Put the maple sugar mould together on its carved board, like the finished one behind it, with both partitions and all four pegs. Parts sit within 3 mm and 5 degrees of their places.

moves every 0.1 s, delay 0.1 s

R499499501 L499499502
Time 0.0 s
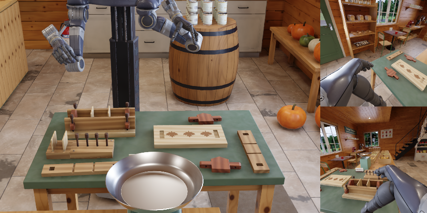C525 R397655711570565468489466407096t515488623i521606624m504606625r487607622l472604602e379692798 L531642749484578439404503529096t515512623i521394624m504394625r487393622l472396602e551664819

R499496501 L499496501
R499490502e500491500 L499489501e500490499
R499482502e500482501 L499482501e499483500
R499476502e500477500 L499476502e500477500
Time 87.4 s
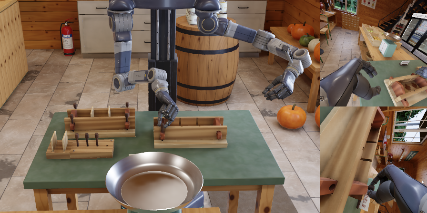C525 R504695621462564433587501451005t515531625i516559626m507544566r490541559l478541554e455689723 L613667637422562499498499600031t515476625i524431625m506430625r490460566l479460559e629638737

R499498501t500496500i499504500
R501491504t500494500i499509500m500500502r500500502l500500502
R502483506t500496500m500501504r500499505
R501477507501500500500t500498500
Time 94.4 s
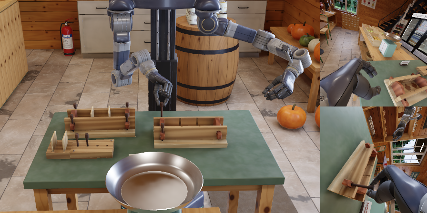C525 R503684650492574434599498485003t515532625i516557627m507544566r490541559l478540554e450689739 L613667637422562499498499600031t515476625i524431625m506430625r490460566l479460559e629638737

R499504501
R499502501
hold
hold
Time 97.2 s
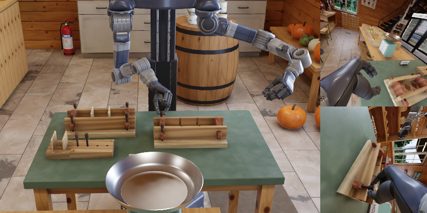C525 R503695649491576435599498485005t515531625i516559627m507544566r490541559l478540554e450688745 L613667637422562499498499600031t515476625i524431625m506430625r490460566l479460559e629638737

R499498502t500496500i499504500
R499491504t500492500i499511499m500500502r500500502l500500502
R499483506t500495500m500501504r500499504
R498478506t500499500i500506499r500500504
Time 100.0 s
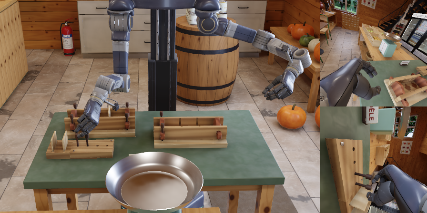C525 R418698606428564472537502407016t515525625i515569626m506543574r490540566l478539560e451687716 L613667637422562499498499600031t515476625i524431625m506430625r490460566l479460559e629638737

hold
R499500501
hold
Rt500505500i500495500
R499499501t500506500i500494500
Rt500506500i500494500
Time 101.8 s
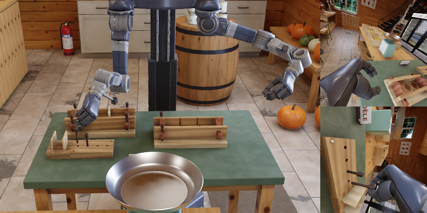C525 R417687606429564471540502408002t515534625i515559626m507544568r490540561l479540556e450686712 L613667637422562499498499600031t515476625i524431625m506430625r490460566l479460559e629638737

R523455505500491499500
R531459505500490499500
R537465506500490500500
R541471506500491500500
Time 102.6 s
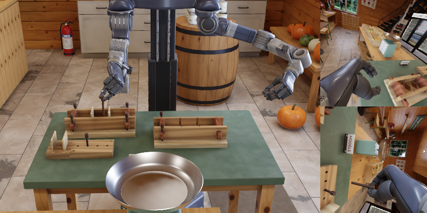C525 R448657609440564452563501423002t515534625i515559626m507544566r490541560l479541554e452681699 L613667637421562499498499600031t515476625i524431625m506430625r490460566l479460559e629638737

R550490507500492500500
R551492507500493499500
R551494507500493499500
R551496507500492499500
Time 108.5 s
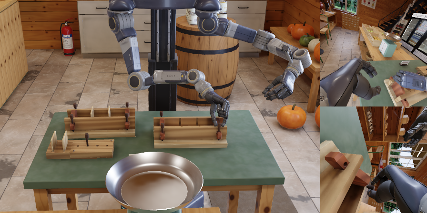C525 R563695623489565424599498485006t516531625i516561626m507544566r490542559l478541553e475678699 L613667637421562499498499600031t515476625i524431625m506430625r490460566l479460559e629638737

R500490504t499492499i499509499m500500502r500499503l500499502
R500481507t499494499i499507499r500499505l500499504
R496477508i500504499m500500502
R489478507t500499500m500500502r500500504l501499504
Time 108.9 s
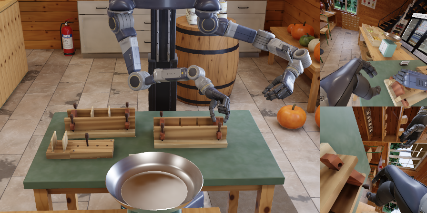C525 R563690625489565424599498485016t515525624i515569625m507544568r490541562l478540556e476677699 L613667637422562499498499600031t515476625i524431625m506430625r490460566l479460559e629638738

R474483503501502500500m500500502l500500502
R459489499502504500500t500501500m500500502l500500502
R449494496501504500500i500499500m500500502
R446496495501504500500m500500502
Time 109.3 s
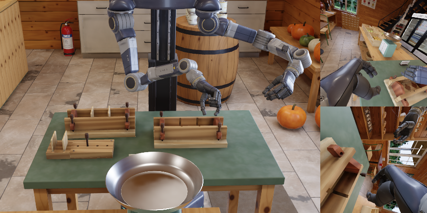C525 R547683625487566426598498481016t515525624i515569625m507543571r490541565l478539560e468681703 L613667637421562499498499600031t515476625i524431625m506430625r490460566l479460559e629638737

R445497495502504500500m499500502
R446497495502504500500m499500502
R446498495502504500500m500500502
R446499494502504500500m500500502
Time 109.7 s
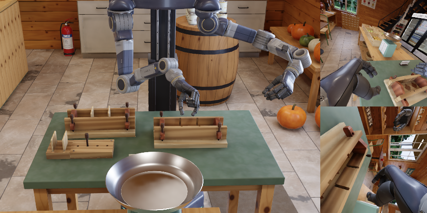C525 R526682623483568428597498476016t515525624i515569625m506543573r490541565l478539560e461685708 L613667637422562499498499600031t515476625i524431625m506430625r490460566l479460559e629638737

R445499494502504500500
R445500494502505500500
R446500494502505500500
R446501494502504500500
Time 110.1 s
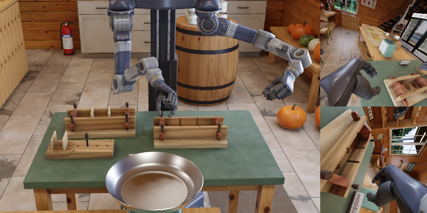C525 R502682620479570431595499470016t515525624i515569625m506543574r490541565l478539560e455687715 L613667637422562499498499600031t515476625i524431625m506430625r490460566l479460559e629638737

R445501494501504500500
R445501494501504500500
R446501493502504500500
R446502493502504500500
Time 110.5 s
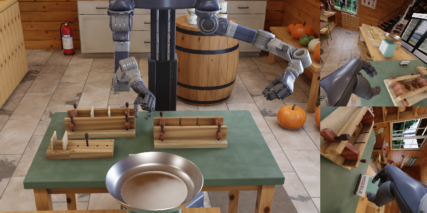C525 R476683617475572435593499464016t515525624i515569625m506543574r490541565l478539560e452688719 L613667637421562499498499600031t515476625i524431625m506430625r490460566l479460559e629638737

R446502493502504500500
R446503494502504500500
R446503493502504500500
R446504493502505500500
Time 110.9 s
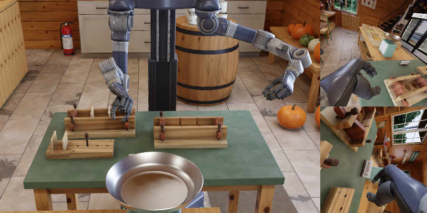C525 R452685614472574438591500458016t515525624i515569625m506543574r490541565l478539560e449687716 L613667637422562499498499600031t515476625i524431625m506430625r490460566l479460559e629638737

R447505493501504500500
R450507493501504500500
R459511493501503500500
R471514493501502500500
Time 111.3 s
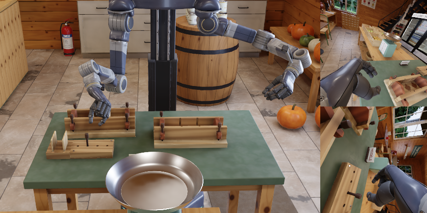C525 R433687611469575441589501454016t515525624i515569625m506543574r490541565l478539560e446686712 L613667637422562499498499600031t515476625i524431625m506430625r490460566l479460559e629638737

R484517494
R493519495
R496519496
R497517496
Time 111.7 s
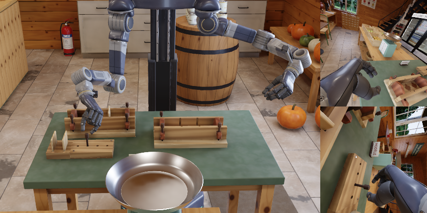C525 R427695608468575442588501453016t515525624i515569625m506543574r490541565l478539560e444685711 L613667637422562499498499600031t515476625i524431625m506430625r490460566l479460559e629638737

R498510498
hold
hold
Rt500503500i500497500
Rt500504500i500496500
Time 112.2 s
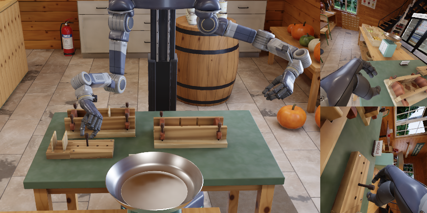C525 R426699607468575442588501453016t515525624i515569625m506543574r490541565l478539560e445686712 L613667637422562499498499600031t515476625i524431625m506430625r490460566l479460559e629638737

R499500501t500504500i500496500
Rt500504500i500495500
Rt500503500i500495500
Rt499503500i500495500
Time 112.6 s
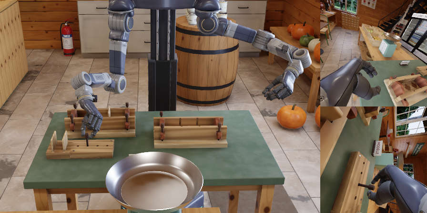C525 R426699607468575442588501453009t515530624i515564625m506543574r490541565l478539560e445686712 L613667637422562499498499600031t515476625i524431625m506430625r490460566l479460559e629638737

Rt500503500i501495500
Rt500503500i501495500
Rt500501500i500498500
Rt500505499i500495498m500500498r500500499l501500499
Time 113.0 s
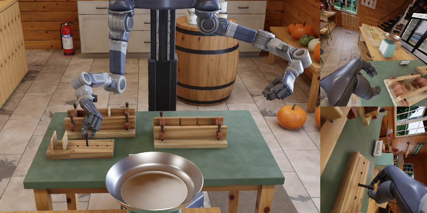C525 R426699607468575442588501453004t515532624i516560626m506543574r490541565l478539560e445686712 L613667637422562499498499600031t515476625i524431625m506430625r490460566l479460559e629638737

R499498501m500500497r500500497l501500497
R499490501t501507498i501493498m500500497
R500480501m500500497r500500497l500500497
R503475503500497500500m500500497r500500497
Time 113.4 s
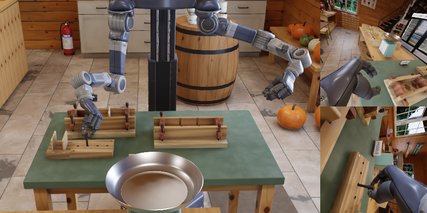C525 R426697607468575442588501453003t515533624i516558625m506543572r490541563l479539557e444685711 L613667637422562499498499600031t515476625i524431625m506430625r490460566l479460559e629638737

R509474505500494499500m500500497l500501498
R523478510500492499500
R538481514500491500500m500500497r499501498l500501498
R546484517500492500500
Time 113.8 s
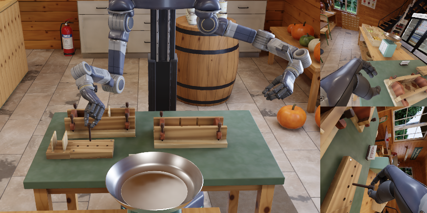C525 R434686610474575439592500461003t515533624i516558626m506544568r490541560l479540555e444685709 L613667637422562499498499600031t515476625i524431625m506430625r490460566l479460559e629638737

R547485518499493500500
R547487518500493499500
R547488517500494499500
R547489517500494500500
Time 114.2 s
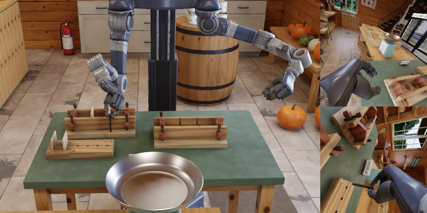C525 R456680617481575437596500471003t515533624i516558626m506544566r490541559l478541553e448686713 L613667637421562499498499600031t515476625i524431625m506430625r490460566l479460559e629638737

R548489518500494500500
R548490518500495499500
R548490518500495499500
R548490518500495500500
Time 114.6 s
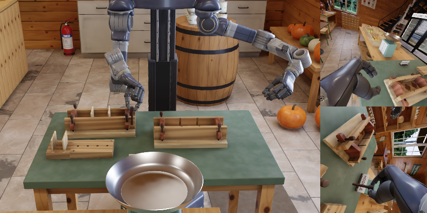C525 R475676623485575436598500478003t515533624i516558626m506544566r490541559l478541553e450687714 L613667637422562499498499600031t515476625i524431625m506430625r490460566l479460559e629638737

R548491517500495500500
R548492517500495499500
R549492518499495499500
R549493518499494499500
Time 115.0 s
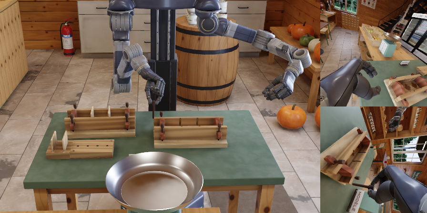C525 R499672631491575435599500487003t515533624i516558626m506544566r490541559l478541553e454686711 L613667637422562499498499600031t515476625i524431625m506430625r490460566l479460559e629638737

R548494518500494500500
R548494518500495500500
R549495518500495499500
R549497518500494499500e519494488
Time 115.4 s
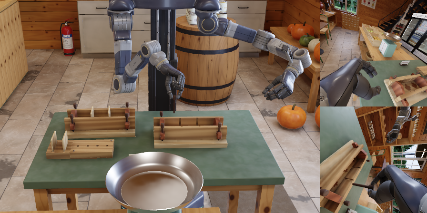C525 R522669639496575434600500495003t515533624i516558626m506544566r490541559l478541553e459684705 L613667637422562499498499600031t515476625i524431625m506430625r490460566l479460559e629638737

R549498518500494500500
R548499518500493500500
R548502518499493499500
R547507518499492499500
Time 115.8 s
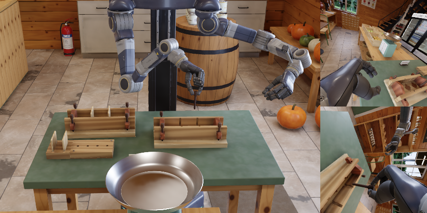C525 R544669646502575434600500504003t515533624i516558626m506544566r490541559l478541553e468680700 L613667637422562499498499600031t515476625i524431625m506430625r490460566l479460559e629638737

R543512516500491499500
R530519512500491499500
R517523507500491499500
R506523504
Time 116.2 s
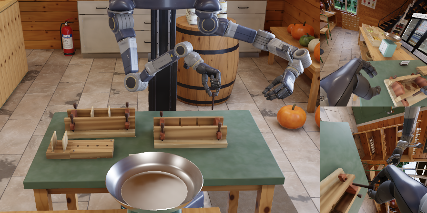C525 R560674652510575434599500515003t515533624i516558626m506544566r490541559l478541553e471679700 L613667637421562499498499600031t515476625i524431625m506430625r490460566l479460559e629638737

R500518502
R498510501
hold
R499500501
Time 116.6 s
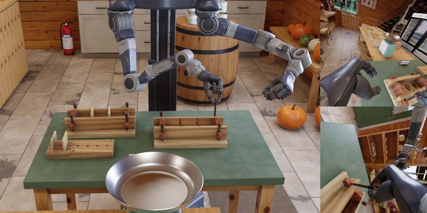C525 R562682653513575435598499519003t515533624i516558626m506544566r490541559l478541553e469681703 L613667637422562499498499600031t515476625i524431625m506430625r490460566l479460559e629638737

hold
hold
R499500498
R500501495
R500501496
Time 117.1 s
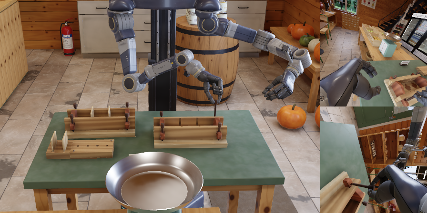C525 R562682652513575435598499519003t515533624i516558626m506544566r490541559l478541553e469681702 L613667637422562499498499600031t515476625i524431625m506430625r490460566l479460559e629638737

R499501499
R498501501
R498502502
R499503501
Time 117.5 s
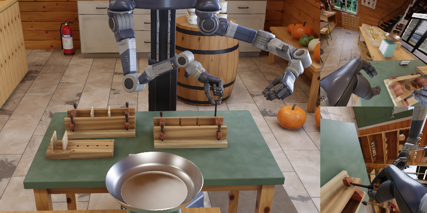C525 R562683651513575435598499519003t515533624i516558626m506544566r490541559l478541553e469681703 L613667637422562499498499600031t515476625i524431625m506430625r490460566l479460559e629638737

R499505501
R499506501
R499505501
R499503501
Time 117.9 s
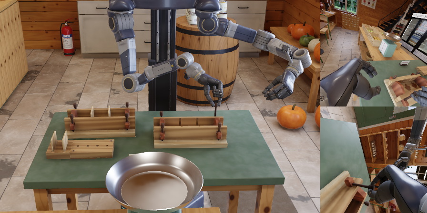C525 R562686651513575435598499519003t515533624i516558626m506544566r490541559l478541553e468682704 L613667637422562499498499600031t515476625i524431625m506430625r490460566l479460559e629638737

hold
hold
hold
R499505501t499506499
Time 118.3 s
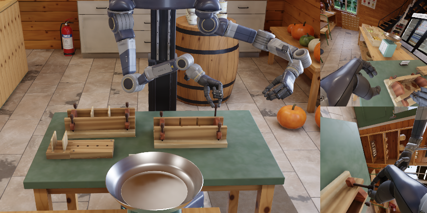C525 R562686651513575435598499519003t515533624i516558626m506544566r490541559l478541553e468682704 L613667637422562499498499600031t515476625i524431625m506430625r490460566l479460559e629638737

R498511501501500499500
R498513501
R498513500
R499512501
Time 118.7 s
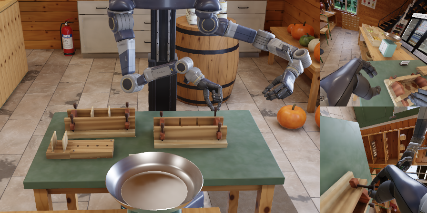C525 R562692651514575436598498519003t514533625i516558626m506544566r490541559l478541553e466683706 L613667637422562499498499600031t515476625i524431625m506430625r490460566l479460559e629638737

R499511501
R499506501
hold
hold
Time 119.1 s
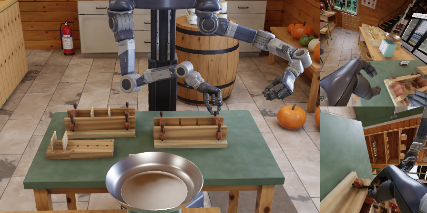C525 R562695651514575435598498519003t514533625i516558626m506544566r490541559l478541553e465684707 L613667637422562499498499600031t515476625i524431625m506430625r490460566l479460559e629638737

Rt501503499i501497499
R499498501t499500500i500499500
Rt500498500i500501500
Rt500497500i500503500
Rt500496500i499504500
R499498501t500495500i499507500m500500502r500500502l500500501
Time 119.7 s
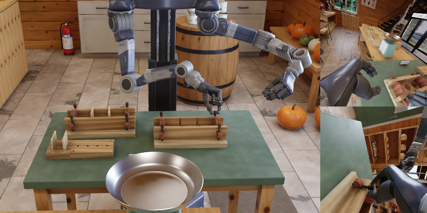C525 R562695651514575436598498519006t514531625i516560626m506544566r490541559l478541553e465684707 L613667637422562499498499600031t515476625i524431625m506430625r490460566l479460559e629638737

R498490504t500497500m500501503r500499504l500500502
R497481506t501499500m500501504r500499505
R494477506m500501503r500499505l500500502
R488478505500501500500m500500502r500500502
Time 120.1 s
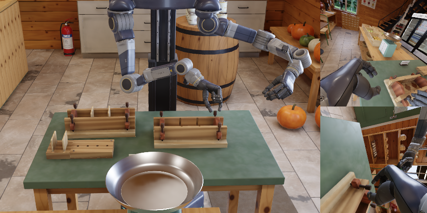C525 R561689652514575435598498520014t515527625i515567626m506544570r490540563l478541555e466683706 L613667637422562499498499600031t515476625i524431625m506430625r490460566l479460559e629638737

R474484499501502500500m500500502r500500502l500500502
R459490494501502500500m500500502
R450494490500502500500m500500502
R447497489500502500500l501500501
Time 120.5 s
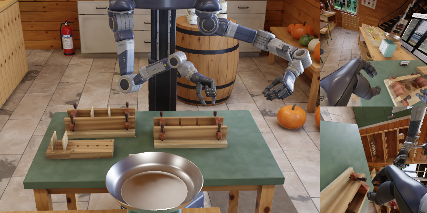C525 R548683651513575436598498517014t515527625i515567626m506544572r490540566l478541557e460686710 L613667637421562499498499600031t515476625i524431625m506430625r490460566l479460559e629638737

R446498488500502501500m500500501
R447499488m500499501
R447500488500501501500l500499501
R446500488
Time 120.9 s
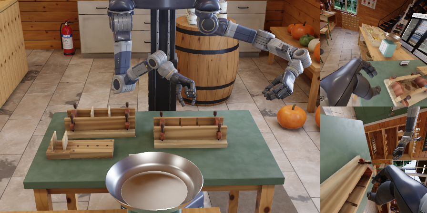C525 R528683646511575435599498515014t515527625i515567626m507544573r490540566l479540558e455688717 L613667637422562499498499600031t515476625i524431625m506430625r490460566l479460559e629638737

R446500487501502500500m500500501
R446500487
R446500488500501501500
R447501487500501501500
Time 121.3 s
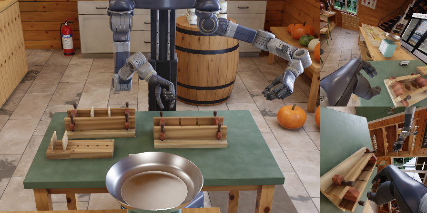C525 R505683640510576436599498513013t515527625i515567626m507543574r490540566l478540559e452689722 L613667637421562499498499600031t515476625i524431625m506430625r490460566l479460559e629638737

R447501487
R446501487500502500500
R446502487
R447502488
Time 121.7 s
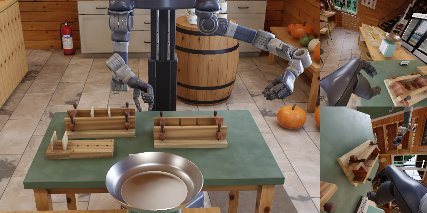C525 R481683634509576435599498512013t515527625i515567626m507543574r490540566l478540559e450688721 L613667637421562499498499600031t515476625i524431625m506430625r490460566l479460559e629638737

R447502488500501501500
R446502487
R446502487501501501500
R447502487501502500500
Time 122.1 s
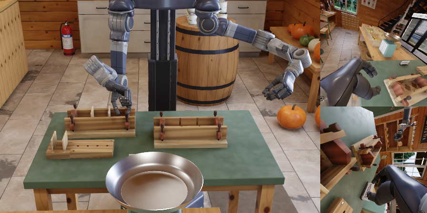C525 R455684628508576435599499511013t515527625i515567626m507543574r490540566l478540559e444686712 L613667637422562499498499600031t515476625i524431625m506430625r490460566l479460559e629638737

R447503487
R447503487
R447503488500501501500
R447503488500502501500
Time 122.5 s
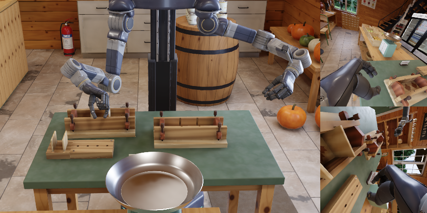C525 R432686622507576436600498509013t515527625i515567626m507543574r490540566l478540559e435681703 L613667637422562499498499600031t515476625i524431625m506430625r490460566l479460559e629638737

R447504487500502501500
R447505487500502501500
R447506487500502501500
R449507487500502500500
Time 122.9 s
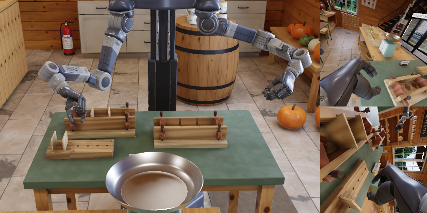C525 R409688616505576436600499507013t515527625i515567626m507543574r490540566l478540559e423672696 L613667637422562499498499600031t515476625i524431625m506430625r490460566l479460559e629638737

R458510489500503500500
R469513491500503501500
R483517494
R495520497
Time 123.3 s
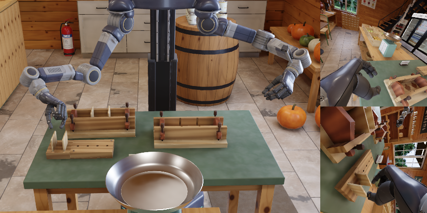C525 R393692611503576436600499504013t515527625i515567626m507543574r490540566l478540559e416665692 L613667637422562499498499600031t515476625i524431625m506430625r490460566l479460559e629638737

R500520498
R501518498
R500510499
hold
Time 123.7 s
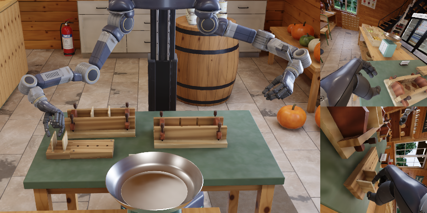C525 R392701609502576436600500503013t515527625i515567626m507543574r490540566l478540559e415665692 L613667637422562499498499600031t515476625i524431625m506430625r490460566l479460559e629638737

hold
hold
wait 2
Rt500506500i500493500
hold
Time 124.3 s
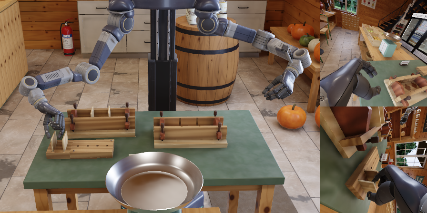C525 R392701609502576436600500503011t515528625i515566626m507543574r490540566l478540559e415665692 L613667637422562499498499600031t515476625i524431625m506430625r490460566l479460559e629638737

Rt500506500i501493500
Rt500506500i501493500
Rt500505500i501493500
Rt500506499i501492499
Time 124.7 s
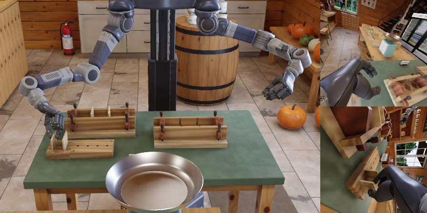C525 R392701609502576436600500503000t515535625i516557626m507543574r490540566l478540559e415665692 L613667637422562499498499600031t515476625i524431625m506430625r490460566l479460559e629638737

Rt500506500
Rt500504498i501495498m500500499
Rt500507497i501492497m500500497r500500497l501500498
hold
